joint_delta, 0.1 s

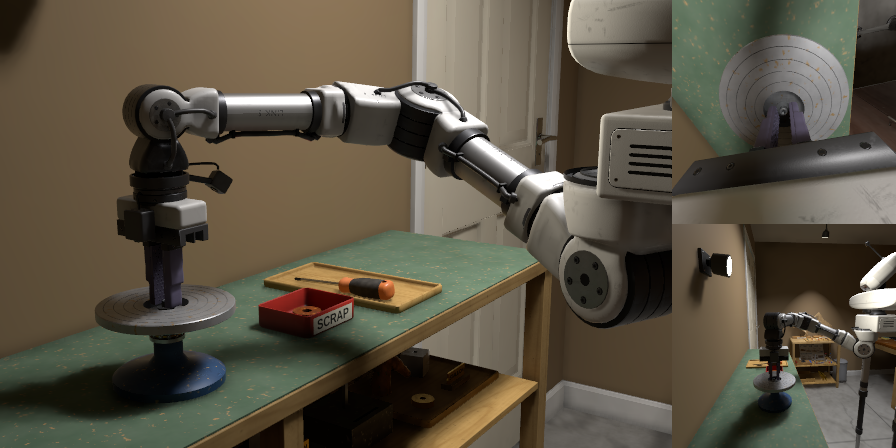R joints 24 112 -88 91 -68 92 156, 726 215 113, 0 0 -100, -100 -2 0, 16. Torso joints 572. Base. Camera -30 855 405, 60 -78 -21, -79 -61 -1

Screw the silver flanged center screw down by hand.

R498470529501471527241509 B500500500
